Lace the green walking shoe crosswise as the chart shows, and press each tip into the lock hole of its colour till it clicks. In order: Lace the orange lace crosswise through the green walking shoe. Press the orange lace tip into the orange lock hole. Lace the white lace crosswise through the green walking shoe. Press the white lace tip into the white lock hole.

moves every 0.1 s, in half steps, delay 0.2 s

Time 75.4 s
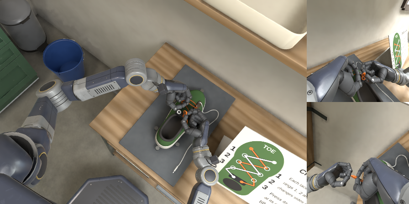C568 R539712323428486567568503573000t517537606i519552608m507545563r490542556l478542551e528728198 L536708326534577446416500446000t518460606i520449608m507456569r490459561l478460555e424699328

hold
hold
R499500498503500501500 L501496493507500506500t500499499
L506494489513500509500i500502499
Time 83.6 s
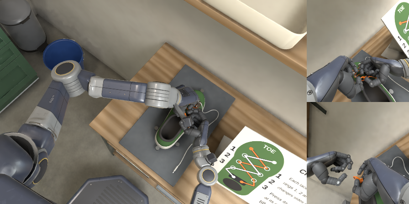C568 R539714323427499569569502573006t517532607i518562608m507544574r490540564l478539559e532727196 L539707323507599488419499441005t518467606i518438608m506456574r490460566l479461559e441679337

R508494474499496494500 L486492517501494493500
R506496464500490485500 L486496528501490487500e466510502
R497500455499486478500 L488502536499486478500
R491502451499482474500 L489506540499482474500
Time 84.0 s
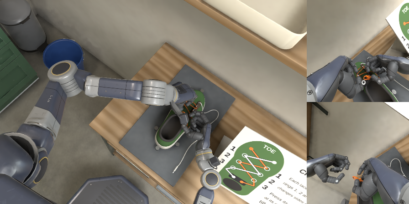C568 R541714317425503566566499575006t517532607i518562608m507544574r490540566l479539559e531727193 L537706327513598489422504438005t518467606i518438608m506456574r490460566l479461559e436680338

R488504448499480470500 L492508541500482471500
R487506447499480470500 L495510542501480469500
R487506447499480470500e512492477 L495512542500480467500
R485504447499480470500 L494512540499480470500
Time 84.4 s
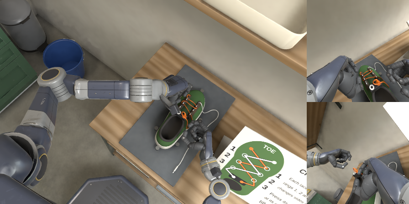C568 R539715306419520556554486583006t517532607i518562608m507544574r490540566l479539560e530727189 L536707337536593492434519428005t518467606i518438608m506456574r490460566l479461559e426690334

R485504447499480468500 L494510540499480470500
R487506451499478470500 L495510537500480471500
R489508457500476471500 L497512532500484476500
R491512467498476472500 L499510522501488482500
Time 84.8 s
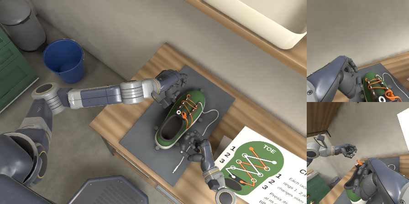C568 R536717296419538545539477589006t517532607i518562608m507544574r490540566l479539560e531726185 L536709345554584498449531420005t518467606i518438608m506456574r490460566l479461559e420700328

R496516477499474474500 L499510512501492488500
R500518485500472476500 L500508504
R500518489499472478500 L502508499
R499520492498472477500 L501508497
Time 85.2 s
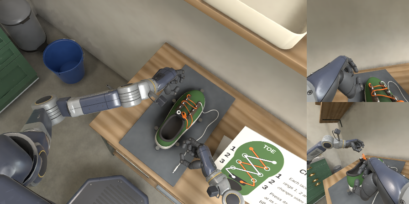C568 R535721289421554529516471595006t517532607i518562608m507544574r490540566l479539560e538722183 L536711349564577503459537416005t518467606i518438608m506456574r490460566l479461559e418708320

R498520490498470477500e555470515 L501506497
R498520490499470478500e550470515 L499506498
R498520490501472478500 L500506496
R498520490500472476500 L501508497
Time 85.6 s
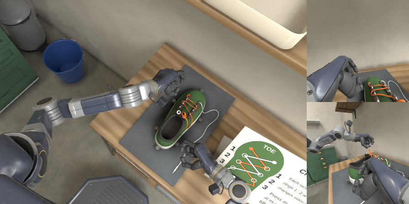C568 R536727286428569510486472595006t517532607i518562608m507544574r490540566l479539560e552715186 L537713349564577503459537416005t518467606i518438608m506456574r490460566l479461559e419710319

R498520490498472477500 L501508497e501498502
R498520490499472478500 L499508498
R498520490501472478500 L499506498
R497520488500472476500 L501506497
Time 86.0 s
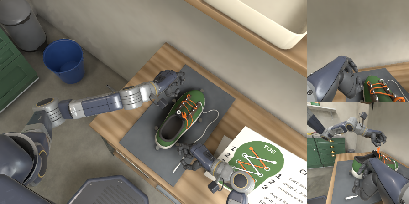C568 R536732284441581495462477589006t517532607i518562608m507544574r490540566l479539560e559710191 L537715349564577503459537416005t518467606i518438608m506456574r490460566l479461559e418710319

R497522488498472477500 L501506497
R497522488498470477500 L500506496
R497522488500470476500e526476523 L500508496
R496522491501472478500e523478522 L501508497
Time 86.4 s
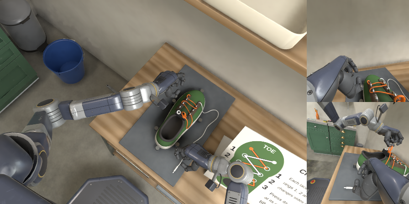C568 R536737281456589485442485580006t517532607i518562608m507544574r490540566l479539560e563707194 L538717349564577503459537416005t518467606i518438608m506456574r490460566l479461559e419711318

R496524491499474478500 L501508497
R495524494500480480500 L501508497
R496520495501486487500 L501506497
R497512497501492493500 L499504498
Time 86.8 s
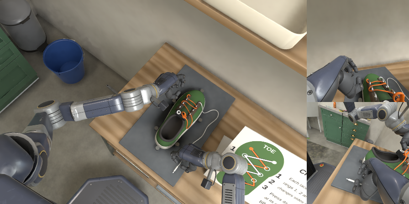C568 R537742279476594477425496566006t517532607i518562608m507544574r490540566l479539560e567703199 L538719348564577503459537416005t518467606i518438608m506456574r490460566l479461559e419712317

hold
R497500499
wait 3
R499506498499498498500
R498512496
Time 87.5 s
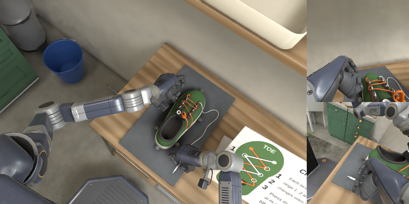C568 R537745279481596477422500562006t517532607i518562608m507544574r490540566l479539560e568702200 L539720348564577503459537416005t518467606i518438608m506456574r490460566l479461559e419712317

R496518495
R496520495
R498518496
R499512498t500504500i500495500
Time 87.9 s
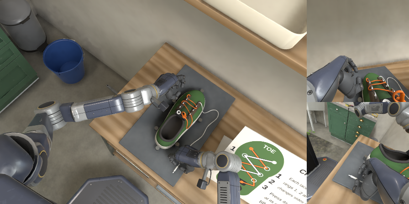C568 R536748278482596476421500562006t517532607i518562608m507544574r490540566l479539560e567703200 L539720348564577503459537416005t518467606i518438608m506456574r490460566l479461559e419712317

R499508498500498500500t500505500
R499506498i501495500
Ri501494500
hold
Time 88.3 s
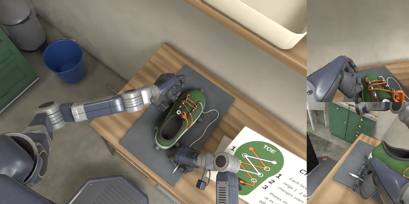C568 R536751278482596476421500561000t517536607i518557608m507544574r490540566l479539560e566704200 L539720348564577503459537416005t518467606i518438608m506456574r490460566l479461559e419712317

Rt500501500i500495500
Rt500498499i500499499
Rt500500498i500498498
Rt501502498i501497497m500500497r500500497l500500497
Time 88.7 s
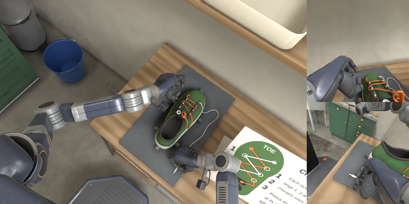C568 R536751278482596476421500561000t517537607i519553609m507544574r490540566l479539560e566704200 L539720348564577503459537416005t518467606i518438608m506456574r490460566l479461559e419712317

R497494499i501497498
R497486499i501496498m500500497r500500497
R502474504499504498500i500497499m500500497r500500497l501500498
R504464509498510496500t500501500i500498500m500500497l500501498e513482505
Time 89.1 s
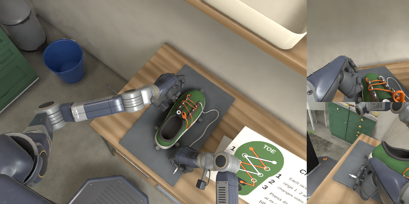C568 R536750278482596476421500561000t518536605i520552607m507544571r490540563l479539557e566704200 L539720348564577503459537416005t518467606i518438608m506456574r490460566l479461559e419712317

R508456518496516495500m500500497r500501498e518474511
R515448528494522496500e520472520
R518444536492528493500t500503499i500498499r500501500e522468525
R521442541491532491500e524464529
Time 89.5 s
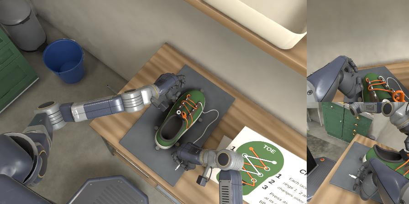C568 R539741282482595475428505570000t518536606i519552608m507544567r490540560l478540555e570699203 L539720348564577503459537416005t518467606i518438608m506456574r490460566l479461559e419712316

R522440543490534492500e522460534
R523440542490536492500e521456537
R523442542491536491500e519454537
R524446544491534491500
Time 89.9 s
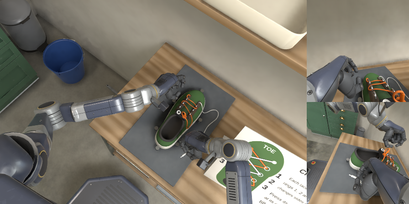C568 R544728292482594472449515585000t518536606i519552608m507544567r490541561l478540555e575690210 L539720348564577503459537416005t518467606i518438608m506456574r490460566l479461559e419712316

R527454549491532491500
R532464556493532490500
R539480566497532488500
R543494575500532489500e496466554
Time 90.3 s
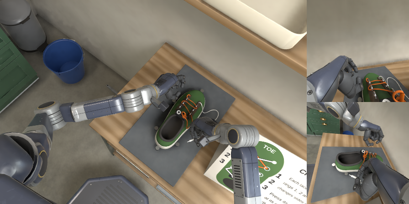C568 R550718303481594471473524593000t518536606i519552608m507544567r490541561l478540555e577681219 L539720348564577503459537416005t518467606i518438608m506456574r490460566l479461559e419712316

R547504580500530489500e489470558
R550512583501530487500e482474563
R550514583502530486500t500504499i501497498r499501499l500500499
R548514582501530488500t500504498i501496497m500500499r499501498
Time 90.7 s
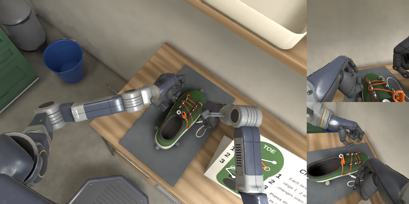C568 R559718319482595473495526596000t518536606i519552608m507544567r490541561l478540555e576676228 L539720348564577503459537416005t518467606i518438608m506456574r490460566l479461559e419712316

R536516574498528490500t500505498m500501498l500501498 L500502496
R517518562496526491500i501495497r500501498 L500510496
R491518544491524495500m500501498r500501498l501501498 L504518494
R468520526487522501500m500500498r500501498 L505524491
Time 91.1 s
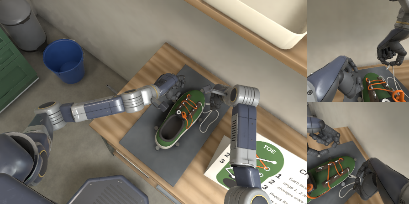C568 R568721336484596476518527595000t518536606i519552608m507544566r490542559l478541553e569671244 L539720348564577503459537416005t518467606i518438608m506456574r490460566l479461559e419712316

R454522510486518504500t500504498i500496498l500500499 L507528490
R451522498486512504500t500503499i500497499 L507530490
R459520492490506502500t500502499m500500502r500499502l500499501 L506524493e505506491
R472516491496504502500m500500503l501499502 L504518494e503502497
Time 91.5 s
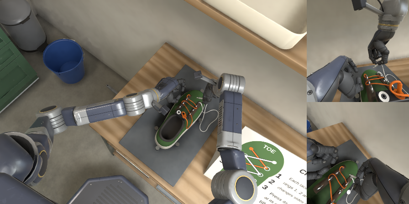C568 R561725341478593469532536588000t517536606i519552608m507545564r490543557l478541552e561669254 L540726347564577503459537416005t518467606i518438608m506456574r490460566l479461559e420715313

R481510493r500499503l501499502 L502510495
R490506493 L501506497
Rm500499502l500500501
R498500496 L499500498
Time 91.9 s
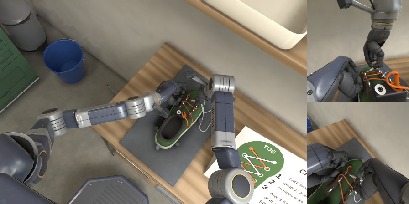C568 R555729340476591467534539586000t517536607i519552608m507544566r490541559l479540554e559671255 L541730346564577503459537416005t518467606i518438608m506456574r490460566l479461559e420716311

hold
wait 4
L501498497
hold
hold
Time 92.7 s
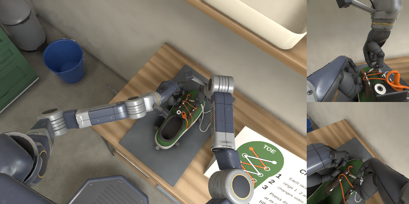C568 R555729340476591467533539586000t517536607i519552608m507543568r490541560l478540554e560672255 L541730346564577503459537416005t518467606i518438608m506456574r490460566l479461559e421716311

hold
R497498499499502498500 L499498498493500503500
R496500500498504496500e493492510 L502498499485502507500
R496500500498508495500e494488507 L504498500481504511500
R493500499497514493500 L504500500476506515500
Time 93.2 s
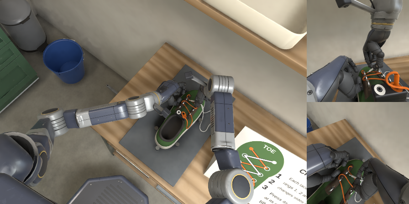C568 R555729340477592467535539585000t517536607i519552608m507543568r490541560l478540554e559671256 L541730346563578500459533415005t518467606i518438608m506456574r490460566l479461559e421714314

R490500498497520493500 L506500499472508517500
R489500496498522495500 L507500497472508517500
R489498496500522496500 L507498497473506514500e524452539
R489498496501522497500 L509498496475506513500
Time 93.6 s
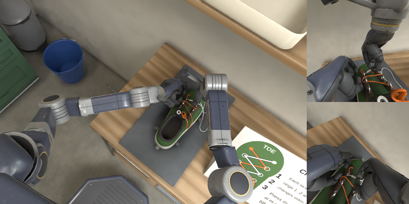C568 R553730340477592467546540579000t517536607i519552608m507543568r490541560l478540554e558670257 L542731346553583482452512413005t518467606i518438608m506456574r490460566l479461559e425705324

R488500499499514498500 L506500495481506511500
R487502501497506499500 L504502494486504508500
R488502503 L503502497488504508500
R490500502500502500500 L503500497490504507500t500497500i500503500
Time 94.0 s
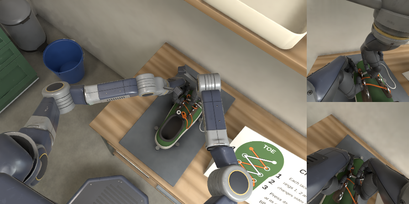C568 R551730341475592470557539572000t517536607i519552608m507543568r490541560l478540554e557670258 L544731345544583466448493415005t518467606i518438608m506456574r490460566l479461559e429698329

R492500501 L502500495492502506500t500496500i500505500
R494500501 L502502495493500503500
Li501505500
Li500505500
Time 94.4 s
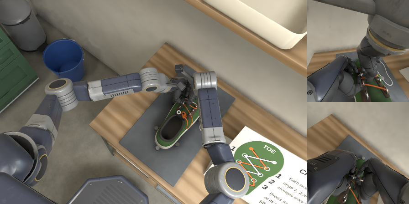C568 R549730341475592470558539571000t517536607i519552608m507543568r490541560l478540554e556670259 L544732344540582459447484417002t517465606i518440608m506456574r490460566l479461559e432696330

Lt500499500i500505500
Lt500503501i500505500
Lt500501500i500501499
R498498496 Lt501498499i501503498m500500499r500500499l500500499
